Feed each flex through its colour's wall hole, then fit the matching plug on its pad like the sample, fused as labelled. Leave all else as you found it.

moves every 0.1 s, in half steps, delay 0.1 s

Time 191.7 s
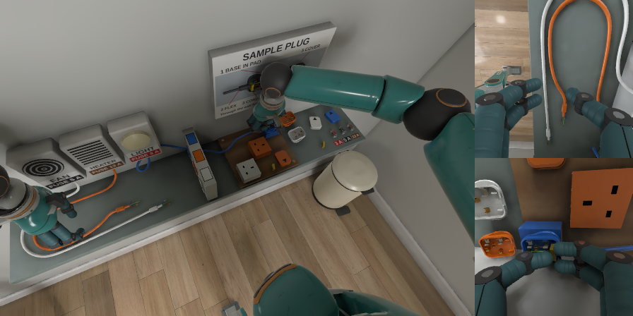C561 R526648360505598521411514457001t500490629i512508631m488508631e592580318 L412637280500600500458500591030t500524646i512477647m488477647e409546213

hold
hold
hold
R500496500499500504500
R500492500500500510500
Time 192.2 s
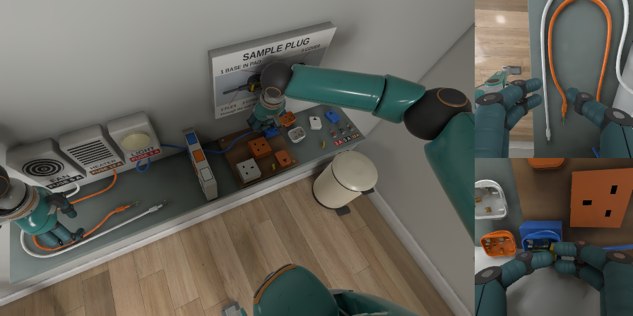C561 R526647360505598521411514457001t500490629i512508631m488508631e592580318 L412637280500600500458500591030t500524646i512477647m488477647e409546213

R500490500499500512500
R501488498500500510500
R501484498499498507500
R502480497502500504500
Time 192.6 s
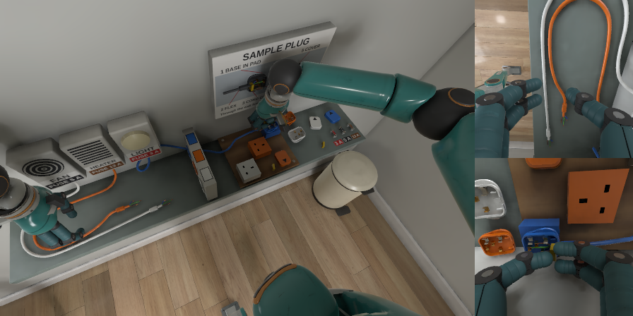C561 R526645360497598521410507457001t500490629i512508631m488508631e596580318 L412637280500600500458500591030t500524646i512477647m488477647e409546213

R501478496503500502500t500501499i500497498m500497498
R501480496503500502500
R501488498
hold
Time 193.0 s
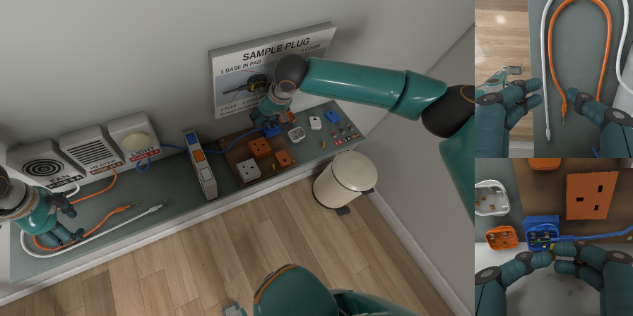C561 R526640359495597523410505457000t500489630i512507630m488507630e599578318 L412637280500600500458500591030t500524646i512477647m488477647e409546213

hold
R499510502501500496500
R498518503503500490500
R498522503504500488500
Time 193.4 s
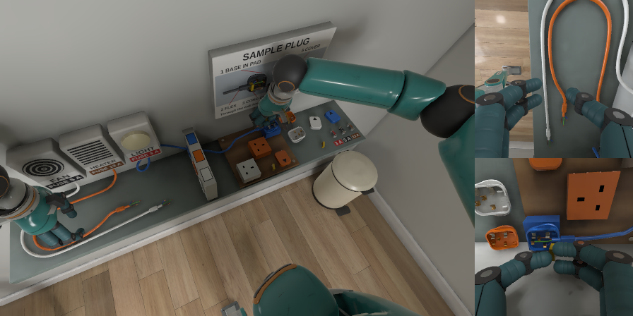C561 R526642359497597523410508457000t500489630i512507630m488507630e598578318 L412637280500600500458500591030t500524646i512477647m488477647e409546213

R498518503503500490500
R499516502502500491500
R499512502502500494500t500503499m500499500
R500510500
